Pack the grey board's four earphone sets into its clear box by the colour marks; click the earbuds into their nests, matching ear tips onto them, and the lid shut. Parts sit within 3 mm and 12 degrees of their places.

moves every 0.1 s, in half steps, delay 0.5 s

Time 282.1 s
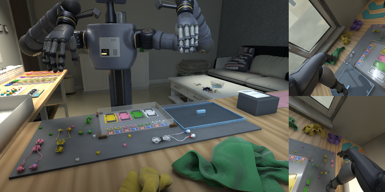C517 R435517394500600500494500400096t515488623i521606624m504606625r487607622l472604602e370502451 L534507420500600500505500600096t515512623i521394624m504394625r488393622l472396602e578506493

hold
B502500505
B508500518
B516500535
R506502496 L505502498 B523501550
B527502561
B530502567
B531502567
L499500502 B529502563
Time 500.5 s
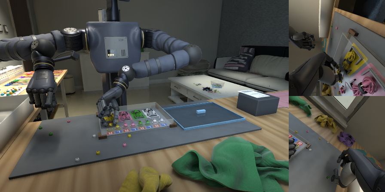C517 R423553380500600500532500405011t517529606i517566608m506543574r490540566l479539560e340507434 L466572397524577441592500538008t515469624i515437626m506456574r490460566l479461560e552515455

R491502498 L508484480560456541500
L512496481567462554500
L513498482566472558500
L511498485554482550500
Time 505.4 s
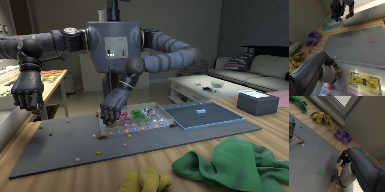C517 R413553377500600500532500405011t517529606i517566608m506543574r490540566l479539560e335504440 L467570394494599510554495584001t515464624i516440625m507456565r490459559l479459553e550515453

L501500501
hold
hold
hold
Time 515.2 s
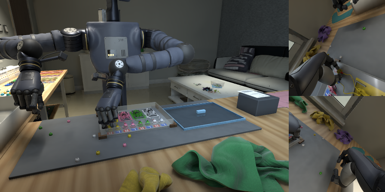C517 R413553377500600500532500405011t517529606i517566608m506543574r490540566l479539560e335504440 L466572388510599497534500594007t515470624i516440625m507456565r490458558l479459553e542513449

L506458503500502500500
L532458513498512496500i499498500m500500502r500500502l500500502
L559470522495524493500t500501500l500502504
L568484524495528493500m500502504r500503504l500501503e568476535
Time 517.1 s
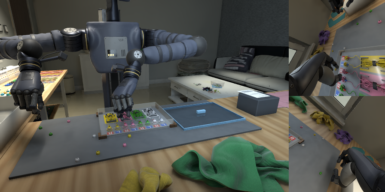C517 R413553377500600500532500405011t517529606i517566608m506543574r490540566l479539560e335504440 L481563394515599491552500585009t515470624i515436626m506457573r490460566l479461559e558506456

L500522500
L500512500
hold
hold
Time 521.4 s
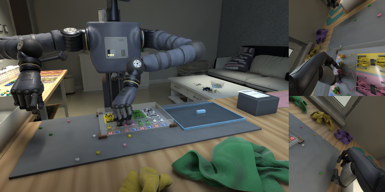C517 R413553377500600500532500405011t517529606i517566608m506543574r490540566l479539560e335504440 L480572393515599491552500585008t514470625i516437626m507456569r490459561l479460556e556511456

R603510530 L532444510500500503500r500501501
R619512533 L569456520503500506500
R626514534e599536425 L608472534505500507500r500500501
R629514537e608534431 L630482541506500508500
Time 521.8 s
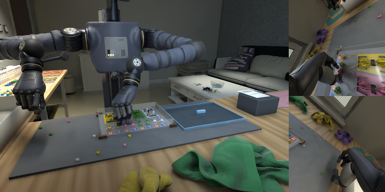C517 R416553378500600500532500405011t517529606i517566608m506543574r490540566l479539560e335505440 L480569393515599491552500585007t515469625i516437626m506457573r490459564l479461559e556511456

R626512537e619530439 L636486544506500508500
R625512536e624528448 L635486543506500508500
R625512536e630526459 L635484543506500508500
R626514537500502500500e630524471 L633486541506500508500
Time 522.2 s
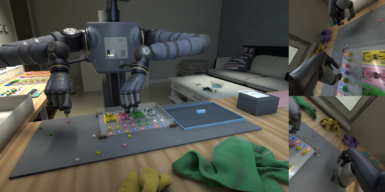C517 R438556384500600500532500405011t517529606i517566608m506543574r490540566l479539560e348512427 L490559396513599492552500585007t515469625i516437626m506457574r490460565l479461559e563504461

R626514537e632522483 L632486540506500508500
R623514535e629514493 L610488534506500508500
R617514535e622510504 L580492525
R593514526e595508509 L544496514503502503500
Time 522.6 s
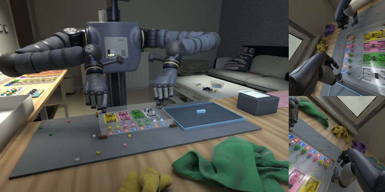C517 R465558391500600500531500405011t517529606i517566608m506543574r490540566l479539560e373519413 L519556406506600496552500585007t515469625i516437626m506457574r490460566l479461559e582501484

R562516519e561508510 L517498505
R532514510
hold
hold
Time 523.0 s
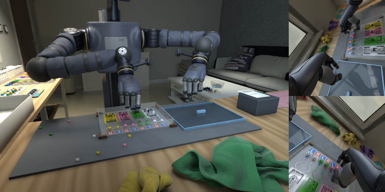C517 R492562399500600500530500405011t517529606i517566608m506543574r490540566l479539560e402523409 L544553414500600499552501585007t515469625i516437626m506457574r490460566l479461559e590499505

hold
hold
hold
hold
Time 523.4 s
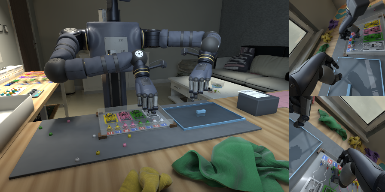C517 R504565403500600500530500405011t517529606i517566608m506543574r490540566l479539560e417525411 L548553415499600500553500585007t515469625i516437626m506457574r490460566l479461559e591499508

R505516510
R509532517
R508536518
R505532513
R502528507
R500522503
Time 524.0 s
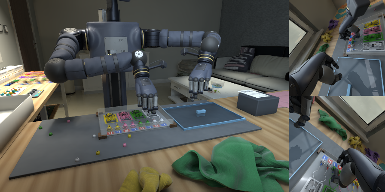C517 R504565403500600500531500405011t517529606i517566608m506543574r490540566l479539560e417525411 L548553415499600500553500585007t515469625i516437626m506457574r490460566l479461559e591499508

R499514501
R500512503
R500512503
hold
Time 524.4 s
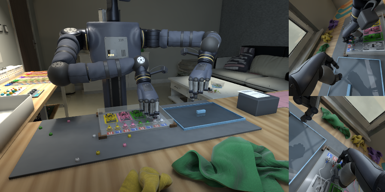C517 R506571406500600500531500405011t517529606i517566608m506543574r490540566l479539560e418529413 L548553415499600500553500585007t515469625i516437626m506457574r490460566l479461559e591499508

R499508501i499501503
R494496500i499502503
R486486498i499502503
R461486489e464488489
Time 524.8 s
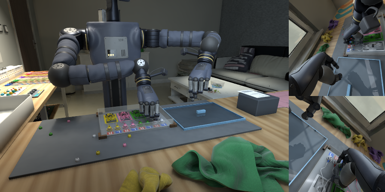C517 R506573406501600499530499405011t517529606i518565606m506543574r490540566l479539560e418530413 L548553415500600500553500585007t515469625i516437626m506457574r490460566l479461559e591499508

R443492483e444488487
R441500481i500499499
R451506485
R473516491
R490522496
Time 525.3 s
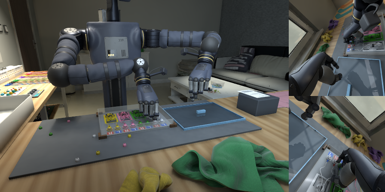C517 R505572406500600500531500405011t517529606i517566609m506543574r490540566l479539560e417529413 L548553415499600500553500585007t515469625i516437626m506457574r490460566l479461559e591499508

R497516500
hold
hold
R492498500
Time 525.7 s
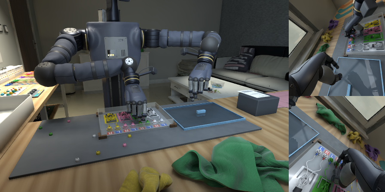C517 R493571402500600500531500405011t517528606i517566608m506543574r490540566l479539560e406528411 L548553415499600500553500585007t515469625i516437626m506457574r490460566l479461559e591499508

R483486498
R463484487i500501502
R446492482i500500501
R441502481i500500499e439490501
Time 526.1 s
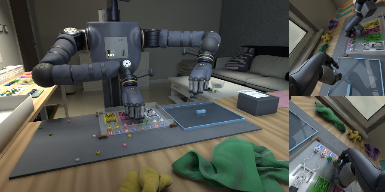C517 R492573401501600499531499405011t517528606i518565606m506543574r490540566l479539560e404529411 L548553415499600500553500585007t515469625i516437626m506457574r490460566l479461559e591499508

R451506485
R473514491
R490522496
R500516500
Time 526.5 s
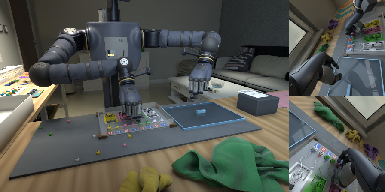C517 R488571401500600500531500405011t517528606i517566608m506543574r490540566l479539560e400528411 L548553415499600500553500585007t515469625i516437626m506457574r490460566l479461559e591499508

Ri500501502
hold
Ri499501503
R497508503
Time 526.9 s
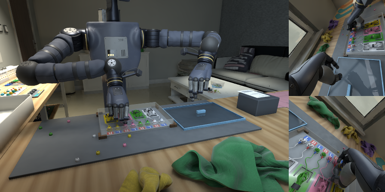C517 R478572397500600500531500405011t517529606i517566607m506543574r490540566l479539560e390527412 L548553415499600500553500585007t515469625i516437626m506457574r490460566l479461559e591499508

R493496502i499501504
R484486496
R463486487
R446492482i500500499
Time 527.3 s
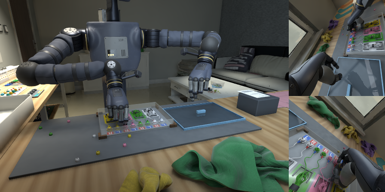C517 R478573397501600499531499405011t517529606i518565606m506543574r490540566l479539560e389528412 L548553415499600500553500585007t515469625i516437626m506457574r490460566l479461559e591499508

R443502483e438486511
R451508485
R473516491
R491522498
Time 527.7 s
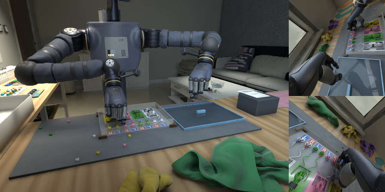C517 R476571396500600500531500405011t517529606i517566610m506543574r490540566l479539560e388527412 L548553415499600500553500585007t515469625i516437626m506457574r490460566l479461559e591499508

R497518500 L500500500
Ri500500501
hold
Ri500500502
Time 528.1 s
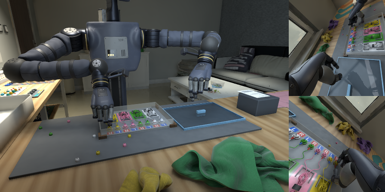C517 R465572393500600500531500405011t517529606i517566608m506543574r490540566l479539560e377524414 L548553415499600500553500585007t515469625i516437626m506457574r490460566l479461559e591499508

R499508504i499501503
R499488504
R500468500i499501503
R511458480
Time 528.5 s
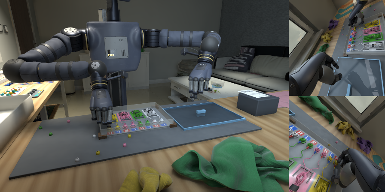C517 R465573392501600499531499405011t517529606i518565606m506543574r490540566l479539560e375525415 L548553415499600500553500585007t515469625i516437626m506457574r490460566l479461559e591499508

R528462458i500499499
R548478427e547480478
R563490403500498500500e564482478
R566498395e573486480
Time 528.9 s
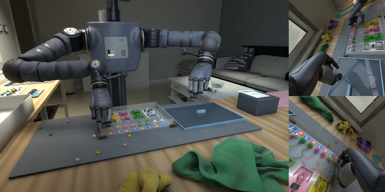C517 R464571393500600500531500405011t517529606i517566609m506543574r490540566l479539560e375525415 L548553415499600500553500585007t515469625i516437626m506457574r490460566l479461559e591499508

R560504406
R540520439
R519532471
R504526493
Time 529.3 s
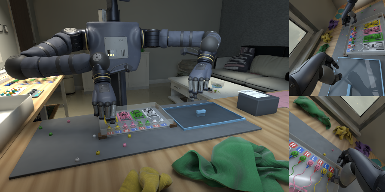C517 R472565381500600500531500405011t517529606i517566608m506543574r490540566l479539560e381521411 L548553415500600500553500585007t515469625i516437626m506457574r490460566l479461559e591499508

hold
hold
R500502500
hold
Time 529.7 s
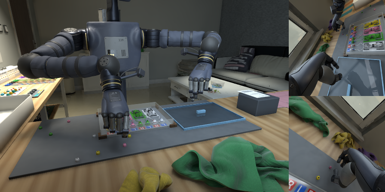C517 R483568365500600501532501405011t517529606i517566608m506543574r490540566l479539560e395519408 L548553415499600500553500585007t515469625i516437626m506457574r490460566l479461559e590499508

hold
hold
R500518503
R502538504
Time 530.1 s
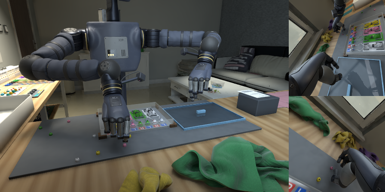C517 R483570364500600500531500405011t517529606i517566608m506543574r490540566l479539560e396521409 L548553415499600500553500585007t515469625i516437626m506457574r490460566l479461559e590499508

R501542501
R501530499
R500516500
hold
hold
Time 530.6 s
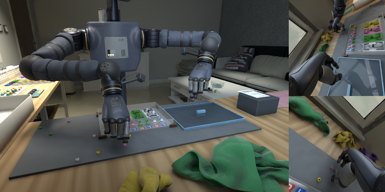C517 R483571364500600500531500405011t517529606i517566608m506543574r490540566l479539560e396522409 L548553415499600500553500585007t515469625i516437626m506457574r490460566l479461559e590499508

Rt500505500i501495500
hold
Ri501495500
Ri500495500
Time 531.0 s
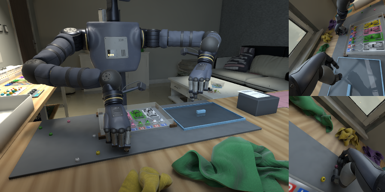C517 R483578364500600500531500405011t517529606i517565608m506543574r490540566l479539560e397525410 L548553415499600500553500585007t515469625i516437626m506457574r490460566l479461559e590499508

Rt500501500i500495500
Rt500501500i500495500
Rt500503500i501495500
Rt500503500i501495500
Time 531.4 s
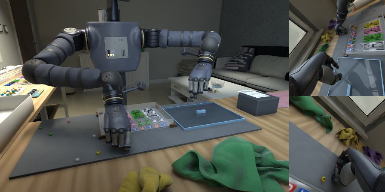C517 R483578364500600500531500405005t517533606i518562608m506543574r490540566l479539560e397525410 L548553415499600500553500585007t515469625i516437626m506457574r490460566l479461559e590499508

Rt500500499i500498499
Rt501504497i501496496m500500498r500500498l500500498
Rt501507496i501493495m500500497r500500497
Rt501509496i502492495m500500497l501500497
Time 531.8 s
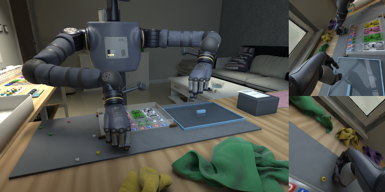C517 R483578364500600500531500405001t517534606i518557608m507543574r490540566l479539560e397525410 L548553415499600500553500585007t515469625i516437626m506457574r490460566l479461559e590499508

Rt501509496i502491496m500500497r500500497
Rm500500497r500500497l501501497
Rm500500497
Rm500500497r500500497l500500498
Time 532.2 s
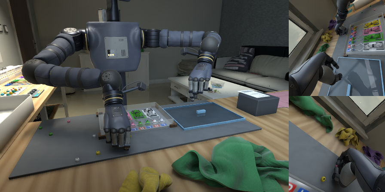C517 R483578365500600500531500405000t518535606i519556607m507543573r490540565l479539559e397525410 L548553415499600500553500585007t515469625i516437626m506457574r490460566l479461559e590499508

Rm500500497l500500498
R500496500t500507496i500493496m500500497r500500497l500500498
R500486500t500506497i499494497m500500497l500501498
R500466500t500505498i500495497r499501498l500501498
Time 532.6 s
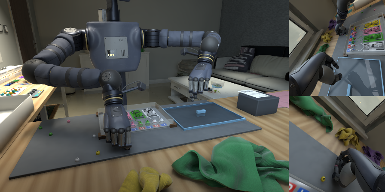C517 R483578365500600500531500405000t518535606i520555608m507543569r491540562l479540555e397525410 L548553415499600500553500585007t515469625i516437626m506457574r490460566l479461559e591499508

R499444501i500495497m500501498e498472490
R498442517499514510500t501504498i501496497l500501499e516466488
R499456545498536523500m500501499r500501499e553472489
R502476572497554535500t500504498i501496498e590486496
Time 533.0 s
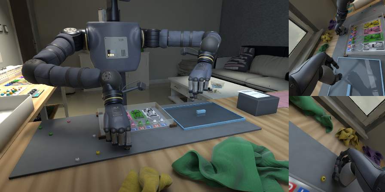C517 R483577365500600500531500405000t518536606i520555608m507543566r491540559l479540553e397525410 L548553415499600500553500585007t515469625i516437626m506457574r490460566l479461559e591499508

R501492585500566544500r500502499e616482504
R498500585503568547500e622468509
R498504579506564544500t500503498e618432511
R497510565506554535500m500500501e601422514
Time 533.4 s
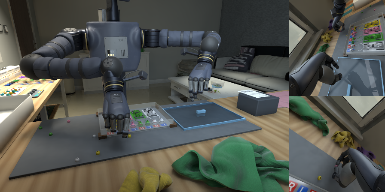C517 R482567367495600500524501403000t518535606i519555608m507544563r490541557l478541551e397520408 L548553415500600500553500585007t515469625i516437626m506457574r490460566l479461559e590499508

R494520538504536522500e570456516
R497526519503520511500i500497498r500500501l500500501e534496513
R499518507e516506506
R500506503501502501500
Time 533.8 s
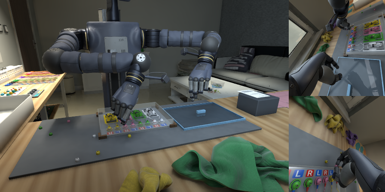C517 R481565385468594509478502402000t518536606i519555608m507545563r490543556l478542551e418515409 L548553415499600500553500585007t515469625i516437626m506457574r490460566l479461559e590499508

R500500500
hold
hold
hold
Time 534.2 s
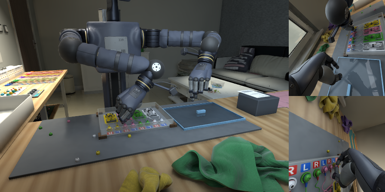C517 R480569393458589520456500410000t518535606i519555608m507545564r490543557l478542552e433506411 L548553415499600500553500585007t515469625i516437626m506457574r490460566l479461559e590499508

hold
hold
hold
R497504500
R496510502e503494500
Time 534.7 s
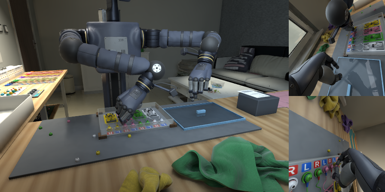C517 R480570393458588521456500410000t518535606i519555608m507545564r490543557l478542552e434506412 L548553415499600500553500585007t515469625i516437626m506457574r490460566l479461559e591499508

R497510500e503490500
R500508500e507490501
R500506500e507492501
R499504501e503490500
Re503486500
R496502502
R494502503e499490499
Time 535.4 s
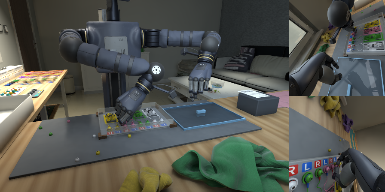C517 R480571393458588521456500410000t518535606i519555608m507545564r490543557l478542552e434505412 L548553415499600500553500585007t515469625i516437626m506457574r490460566l479461559e590499508

Re500484500
R494500503495500490500e490478493
R493500502491500481500
R493500502488500475500
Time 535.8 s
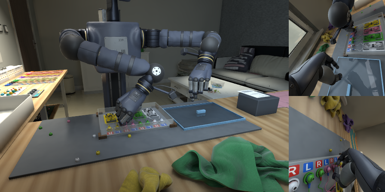C517 R480572393458588520456500410000t518535606i519556608m507545564r490543557l478542552e435503412 L548553415499600500553500585007t515469625i516437626m506457574r490460566l479461559e590499508

R494498500486500471500
R496500502486500471500
R496500502486500471500
R497500500486500471500
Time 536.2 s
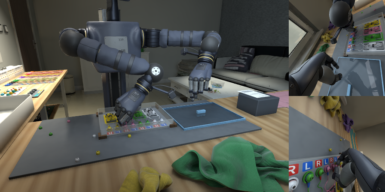C517 R479572393460590519456500410000t518535606i519556608m507545564r490543557l478542552e434500411 L548553415499600500553500585007t515469625i516437626m506457574r490460566l479461559e590499508

R497502500489500474500e461492492
R499502501491500481500
R500502500494500489500t500503499m500500501
R501504499497500494500e490514499
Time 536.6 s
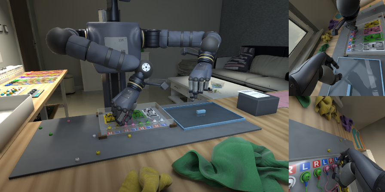C517 R479573393479597510456500410000t518535606i519555608m507545564r490543557l478542552e424498408 L548553415499600500553500585007t515469625i516437626m506457574r490460566l479461559e591499508

R501504499t500502500i500497499m500500502r500499501l501499501e490518499
R501506499m500499502r500499502l501499502
Rt501503499i501497498
R503504500m500500501
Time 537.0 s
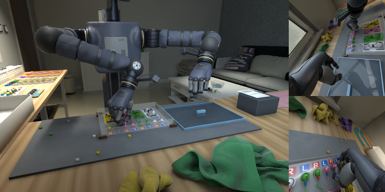C517 R479573393497600501456500410000t518535606i519555608m507545564r490543557l478542552e417497406 L548553415499600500553500585007t515469625i516437626m506457574r490460566l479461559e591499508

Rt501504498
Ri500496498m500501499r500500499l500500499
R501502499
Rm500500498r500501498
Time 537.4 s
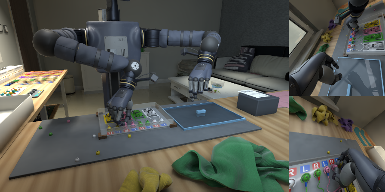C517 R479573393500600500456500410001t517534607i519555608m507544566r490542558l479541553e415499406 L548553415500600500553500585007t515469625i516437626m506457574r490460566l479461559e590499508

Ri501496498l500501499
hold
hold
R500500500
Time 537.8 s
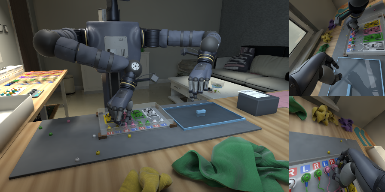C517 R480574393500600499456500410001t517534606i519555608m507544566r490542559l479541554e415500406 L548553415499600500553500585007t515469625i516437626m506457574r490460566l479461559e590499508

hold
hold
hold
R500500500
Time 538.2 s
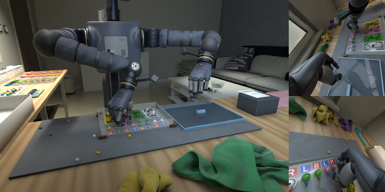C517 R480574393500600500456500410001t517534606i519555608m507544565r490543557l478541552e415500406 L548553415499600500553500585007t515469625i516437626m506457574r490460566l479461559e590499508

hold
hold
hold
Rt501503499i500497499
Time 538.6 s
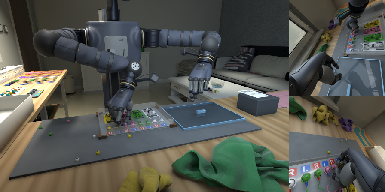C517 R480573393500600500456500410001t517534606i519555608m507544564r490543557l478542552e415500406 L548553415499600500553500585007t515469625i516437626m506457574r490460566l479461559e591499508

Rt500501500i500499500
Rt500499500i500501500
Rt500497500i500503500
Rt500495502i500504500
